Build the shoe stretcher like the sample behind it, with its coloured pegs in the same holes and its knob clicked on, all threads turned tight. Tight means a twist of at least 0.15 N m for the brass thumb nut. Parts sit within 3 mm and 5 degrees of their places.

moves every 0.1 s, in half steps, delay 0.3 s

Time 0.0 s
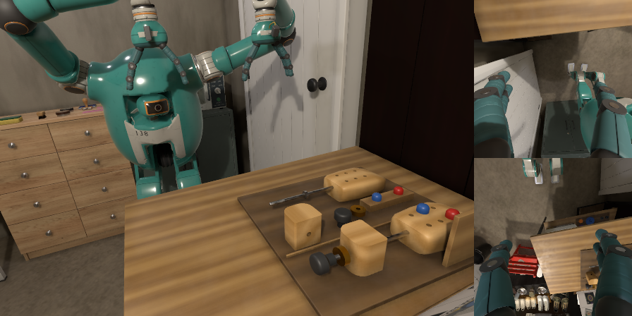C521 R444513442500600500597500523126t500425646i512574647m488574647e371466429 L521516472500600500402500478126t500575645i512426647m488426647e547485538

hold
R499510498e506530486 L499508498e503512495
R501528498502500501500e520580466 L501526498502500501500e508540485
R501544498e530614459 L501544496e511566478
R501546498e530614465 L499548498e512580476
R501540502e530600475 L498542501e512582476
R499528504e529580484 L499528502e509564481
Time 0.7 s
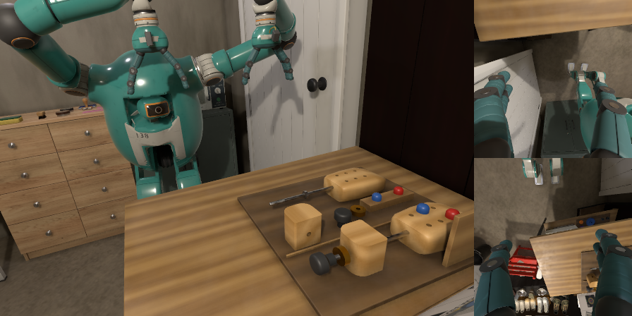C521 R444519442500600502597500523126t500425646i512574647m488574647e375481423 L522522471499600501402500478126t500575645i512426647m488426647e548492535

R499514504496500499500e523554492 L499512502498500499500e504534493
R499500502e514524498 L499500502e501506502
hold
R500502500
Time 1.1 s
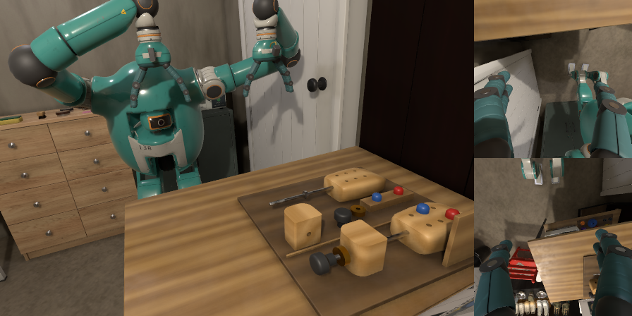C521 R444525442500600501597500522126t500425646i512574647m488574647e381499419 L522529471500600500403500478126t500575645i512426647m488426647e550506531

hold
hold
B505500500
B517499500
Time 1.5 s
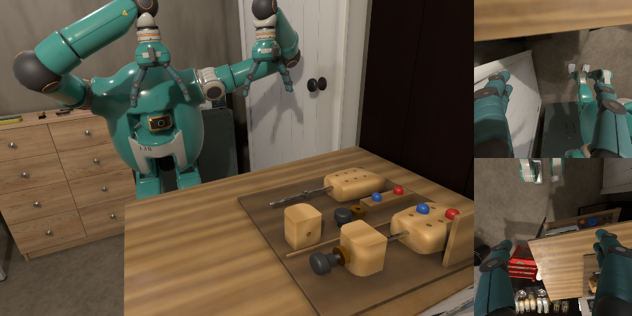C521 R444525442500600500597500522126t500425646i512574647m488574647e381500419 L521528472500600500403500478126t500575645i512426647m488426647e550505532

B533499500
B546499500
B554498500
B554498500
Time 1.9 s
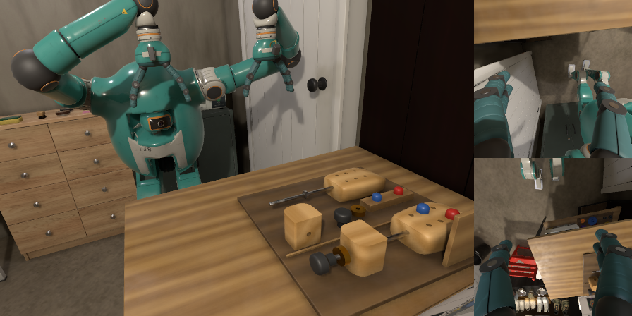C521 R445525437500600499597500523126t500425646i512574647m488574647e383500412 L522528466500600499403500478126t500575645i512426647m488426647e551505525

B549498501
B538499501
B522499500
hold
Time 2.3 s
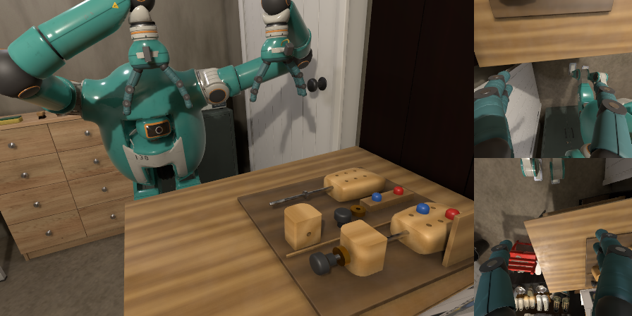C521 R450525413500600500597500522126t500425646i512574647m488574647e387500390 L527529442500600500403500478126t500575645i512426647m488426647e555505503

L498498509498500501500
hold
hold
hold
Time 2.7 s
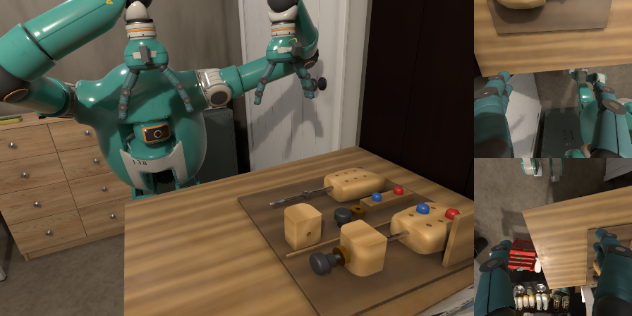C521 R451525408500600500597500522126t500425646i512574647m488574647e388500384 L528528437500600500403500478126t500575645i512426647m488426647e557505497

hold
hold
hold
hold
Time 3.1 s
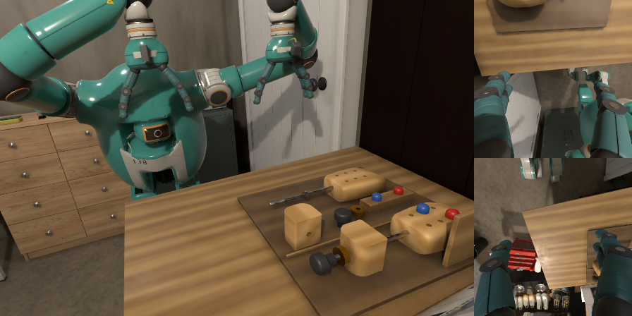C521 R451525408500600500597500523126t500425646i512574647m488574647e388500384 L528529437500600500403500478126t500575645i512426647m488426647e557506497

hold
hold
L500502500501498502500
hold
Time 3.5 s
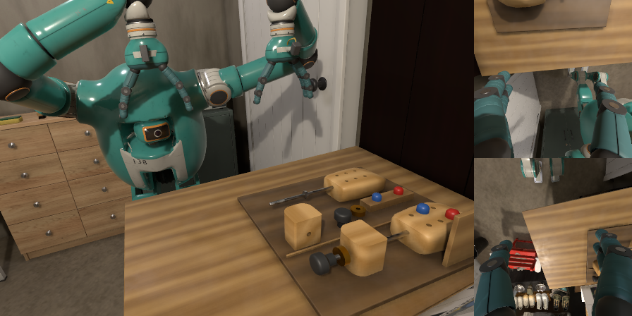C521 R451525408500600500597500523126t500425646i512574647m488574647e388500384 L528529437500600500403500478126t500575645i512426647m488426647e557506497

L501504498499496504500
L503506497498494507500
L503508497498492509500e504518499
L503510495500490508500
L502512493499488511500
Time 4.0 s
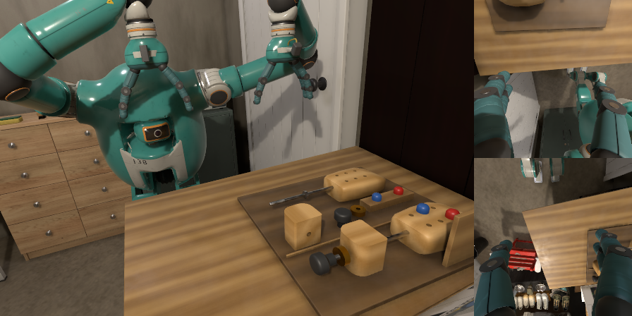C521 R451525408500600500597500523126t500425646i512574647m488574647e388500384 L528529437497600499403497475126t500575645i512426647m488426647e557507498

L500514492499486513500e504520501
L499514490500486515500e505524496
L499516488500486516500e505526496
L498520486500486516500e505530496
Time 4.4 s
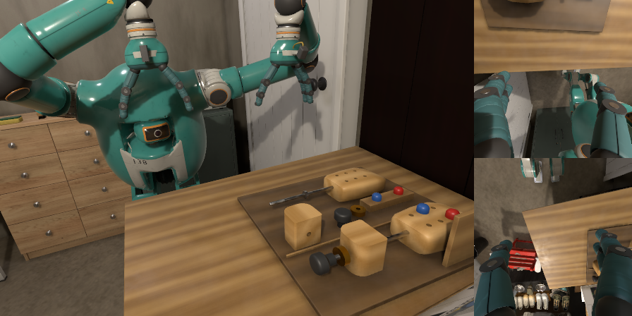C521 R451525408500600500597500523126t500425646i512574647m488574647e388500384 L529531436491600498405491469126t500575645i512426647m488426647e557509498

L497520482499484519500e505532495
L494522479501484520500e505536488
L489524476502486522500e505536486
L486524473502486524500e505538480
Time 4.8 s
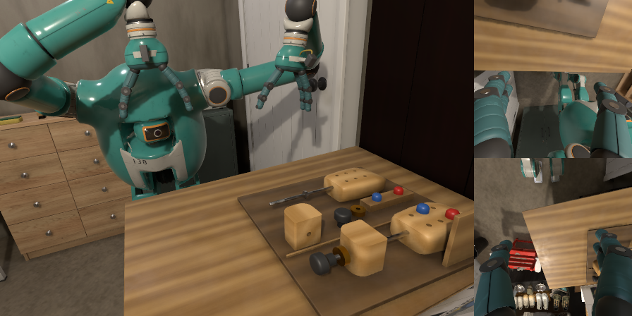C521 R451525408500600500597500523126t500425646i512574647m488574647e388500384 L528535433480598497411480459126t500575645i512426647m488426647e558515497

Re500498500 L481524470504486524500e504540476
L476526465507486525500e502542468
L470526460509486525500e500542463
L466524458509488525500e499538457
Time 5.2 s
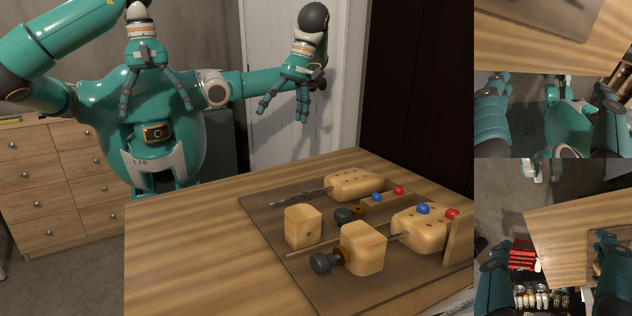C521 R451525408500600500597500523126t500425646i512574647m488574647e388500384 L525540427462592495422465447126t500575645i512426647m488426647e560525493

L461522455511490524500e497538457
L454520453513492523500e494534448
L447518450513494523500e491530444
L441518450514496521500
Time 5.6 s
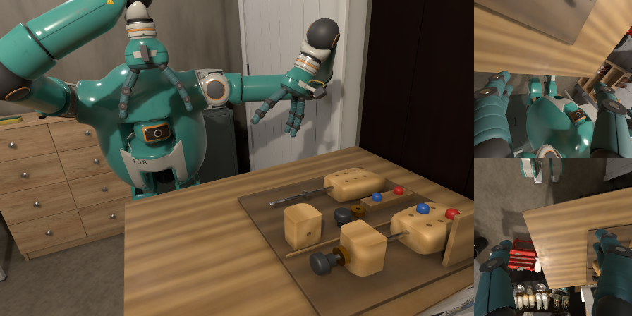C521 R451525408500600500597500523126t500425646i512574647m488574647e388500384 L518545419446584497435456438126t500575645i512426647m488426647e559533484

L436514449517498516500
L432512450518500512500e483512430
L431510453517500510500e481502431
L429508453516502506500e479494431
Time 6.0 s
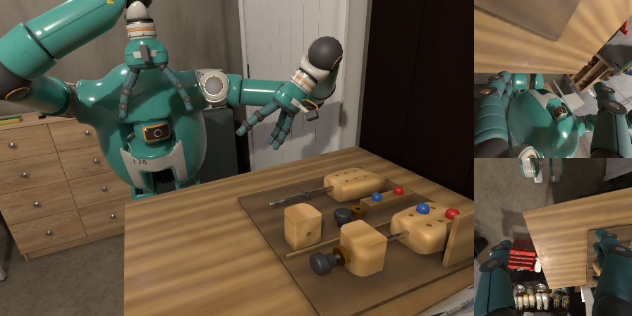C521 R451525408500600500597500523126t500425646i512574647m488574647e388500384 L506549408433574503445454430126t500575645i512426647m488426647e557539470

L428508456517502502500e474488428
L427508460516502498500e473482431
L430508463515502496500e471474433
L432508465514502492500e468468436
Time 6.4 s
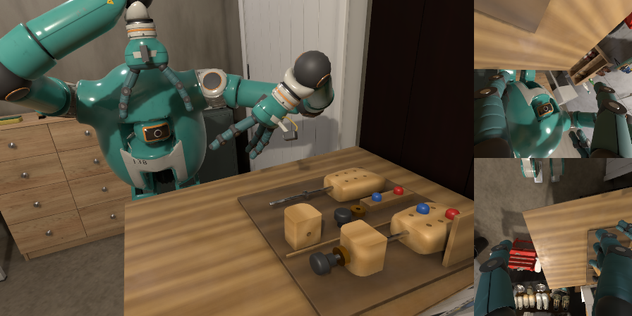C521 R451525408500600500597500523126t500425646i512574647m488574647e388500384 L491551398429569514447460425126t500575645i512426647m488426647e552538454

L433506469513500488500e464462435
L436506470512500484500e463456442
L443508474511498480500e462450446
L451506474509496479500e462446452
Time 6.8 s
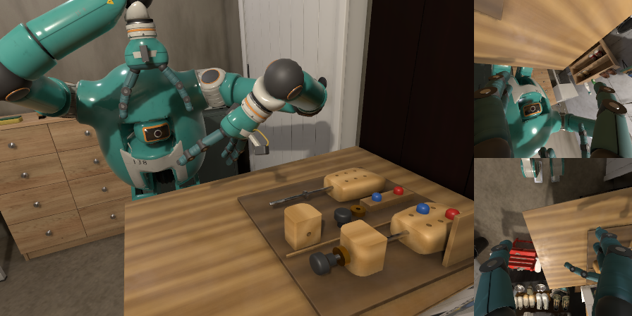C521 R451525408500600500597500523126t500425646i512574647m488574647e388499384 L476552390432570523444472422126t500575645i512426647m488426647e545531439

L458506476506496478500e462444459
L465506477504494476500e461440463
L471504477501492475500e460440467
L479504475501492473500e457436472
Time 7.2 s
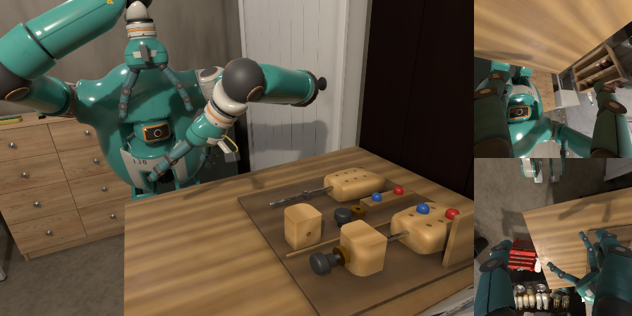C521 R451525408500600500597500523126t500425646i512574647m488574647e388500384 L464554384442576528443487419126t500575645i512426647m488426647e536520428

L487500475499490473500e458438476
Re500502500 L495498474497488474500e463440485
L503496474495488472500e462438490
L507490471493488473500e463442494
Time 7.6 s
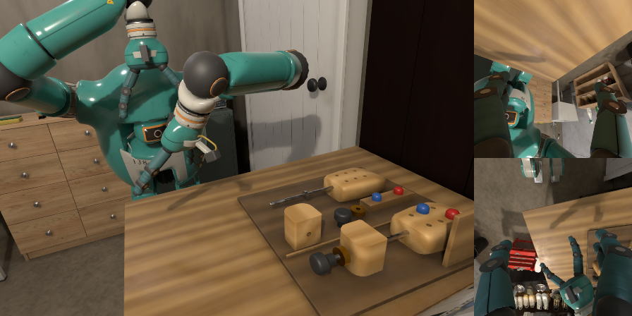C521 R451525408500600500597500523126t500425646i512574647m488574647e388500384 L459555379456586527446499416126t500575645i512426647m488426647e527507422

L511488472491488475500e466448497
L515486473492488477500e468446503
L518482474490486478500e471448506
L520480476490486480500e471450508
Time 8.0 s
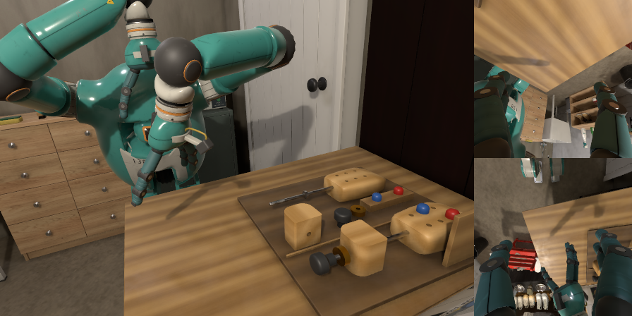C521 R451525408500600500597500523126t500425646i512574647m488574647e388500384 L460554372472594521455506411126t500575645i512426647m488426647e519494420

L523480477491488482500e472458505
L521478478489488484500e477462508
L519478480489490484500e480466510
L520478482490492486500e482470509
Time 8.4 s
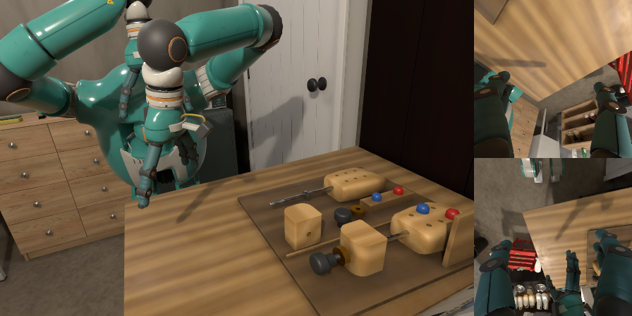C521 R451525408500600500597500523126t500425646i512574647m488574647e388500384 L464551367485598512465506407126t500575645i512426647m488426647e513484422

L519480485493492489500e484474511
L515482488493492491500e486478508
L512486491494494493500e489484505
L509488493496496495500
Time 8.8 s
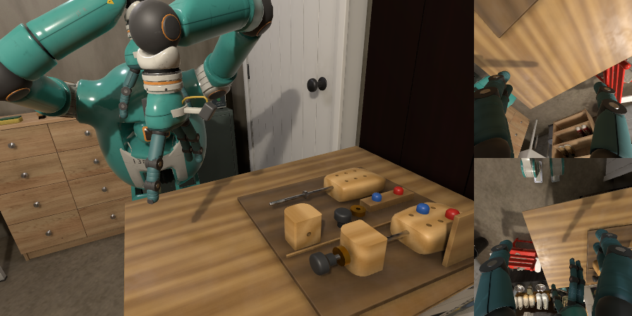C521 R451525408500600500597500523126t500425646i512574647m488574647e388500384 L469546362495600505472503404126t500575645i512426647m488426647e509477424

L505492496497498497500
hold
hold
hold
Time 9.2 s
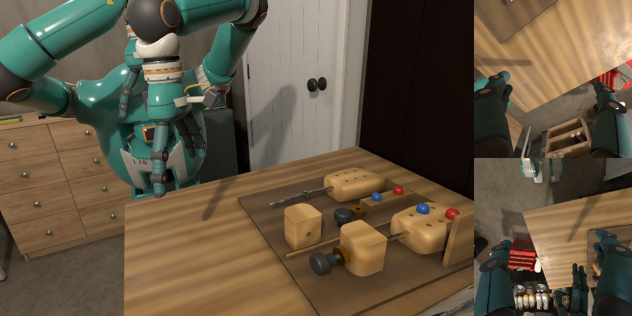C521 R451525408500600500597500523126t500425646i512574647m488574647e388500384 L472543361499600501476501403126t500575645i512426647m488426647e507475425

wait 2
R502502499501500498500
R504504501503502495500e491496498
R506504500503502495500e485492498
R506504500504502493500e484498496
R508506500506504490500
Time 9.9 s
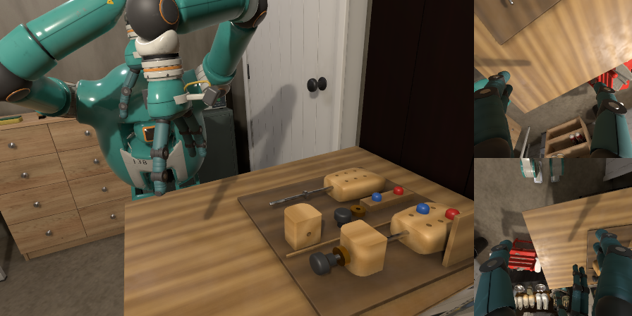C521 R451526408502600501597498522126t500425646i512574647m488574647e387500384 L472543360500600500476500403126t500575645i512426647m488426647e507475425

R508506500505504488500e482502495
R510506499507504488500e476498494
R512506499508506485500e474496495
R514506498510506483500e469498494
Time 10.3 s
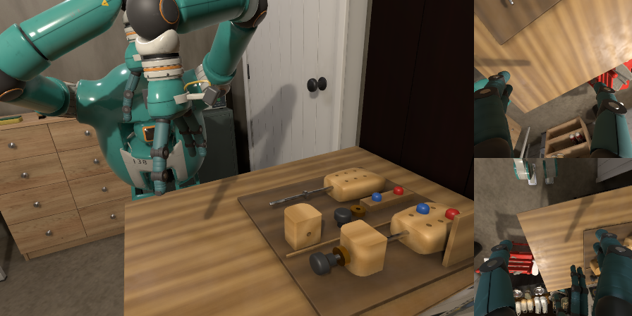C521 R453527408508600504598492520126t500425646i512574647m488574647e384500383 L472543360500600500476500403126t500575645i512426647m488426647e507475425

R514508498510506483500e469500494
R516504498509506481500e469502494
R516504498511508478500e467502494
R515504496513510478500e461504494
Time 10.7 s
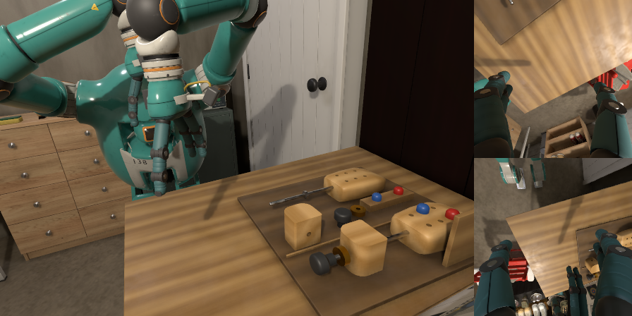C521 R456528408519598510597480515126t500425646i512574647m488574647e378499382 L472543360500600501476500403126t500575645i512426647m488426647e507475425

R517500493514510475500e455500496
R516496491513510473500e454496498
R516494491513510473500e454500498
R516494489515512471500e450502499
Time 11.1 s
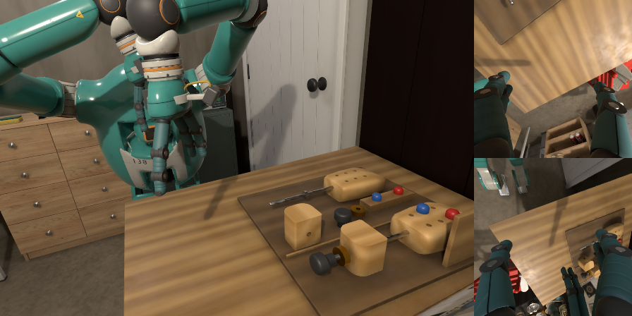C521 R460529407535592516593464506126t500425646i512574647m488574647e370500381 L472543360500600501476500403126t500575645i512426647m488426647e507475425

R515490486516514469500e451502501
R510486483516514469500e445504503
R507482481516516469500e445504505
R506480476516516467500e442502508
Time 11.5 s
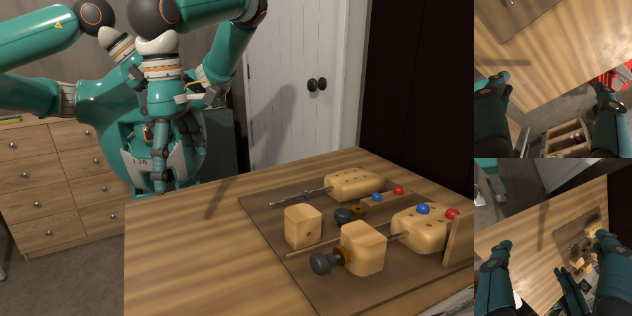C521 R464527405555581521583445494126t500425646i512574647m488574647e360500380 L472543360500600500476500403126t500575645i512426647m488426647e507474425

R503474472517518464500e439502511
R497472468517520462500e439506513
R492468463517522462500e438500517
R486462458516522460500e439502519
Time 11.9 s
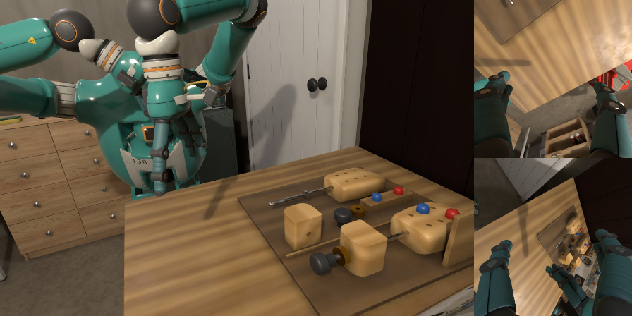C521 R466523401572565523569430479126t500425646i512574647m488574647e351500381 L472543360500600500476500403126t500575645i512426647m488426647e507474425

R479458452514524459500e439506521
R471458446511526458500e440504525
R461454440506526455500e439508527
R451450435499526452500
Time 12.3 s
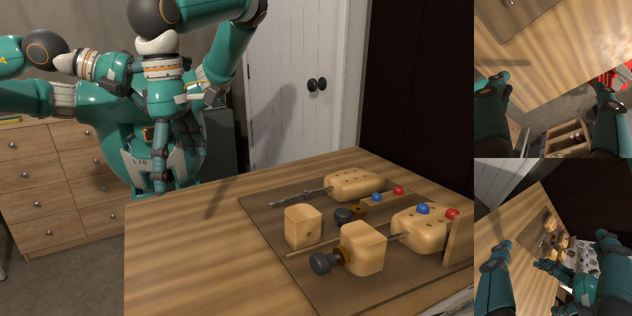C521 R465514392592535515538417459126t500425646i512574647m488574647e334501386 L472543360500600500476500403126t500575645i512426647m488426647e507475425

R440444433491528451500
R431440438474526449500e448512531
R427438452456522452500
R431448475446516461500
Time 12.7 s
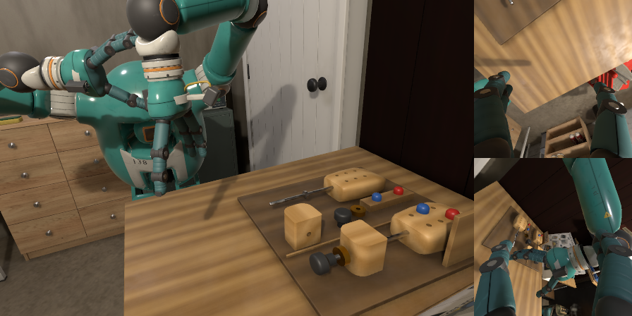C521 R457505380600507499505413452126t500425646i512574647m488574647e324503390 L472543360500600500476500403126t500575645i512426647m488426647e507475425

R443458495440512469500
R454468513437506476500
R463478525437504482500e487524506
R470486533436502484500e490524503
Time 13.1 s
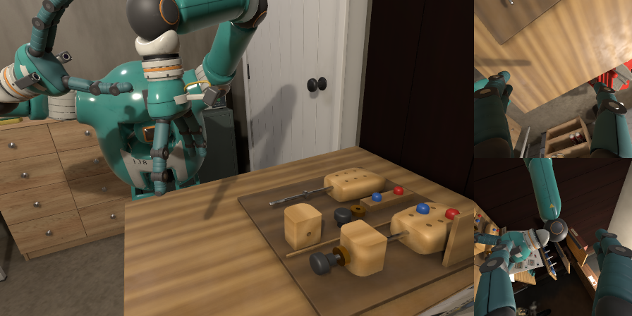C521 R440490370593467487465407486126t500425646i512574647m488574647e313508397 L472543360500600500476500403126t500575645i512426647m488426647e507475425

R475494538434498487500e497520497
R483502544433494489500e502514493
R490506548431492490500e509512489 Le502502499
R497516549429490492500
